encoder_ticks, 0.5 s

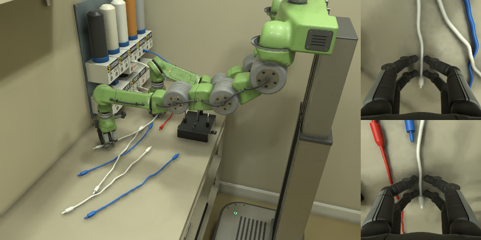R joints -9 27 15 69 124 142 138, 589 -113 835, 1 0 -100, 100 -8 1, 11, tips 19 -14 146, 18 13 147, -18 13 146, -18 -13 146. L joints 1 50 17 22 153 101 108, 708 188 836, 9 -8 -99, -76 63 -12, 10, tips 18 12 146, 18 -14 146, -18 -14 146, -18 13 146. Torso joints 678. Base. Camera 58 1202 1691, 25 -81 -54, -95 -31 1
1940,2351,2220,2832,3461,3668,3621,11,19,-14,146,18,13,147,-18,13,146,-18,-13,146,2060,2617,2244,2303,3793,3202,3272,10,18,12,146,18,-14,146,-18,-14,146,-18,13,146,678,0,0,2048

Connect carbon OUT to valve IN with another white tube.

1940,2354,2216,2829,3465,3665,3624,0,19,-7,146,18,6,147,-18,6,146,-18,-7,146,2060,2620,2238,2301,3796,3197,3275,0,18,6,146,18,-7,146,-18,-7,146,-18,7,146,678,0,0,2048
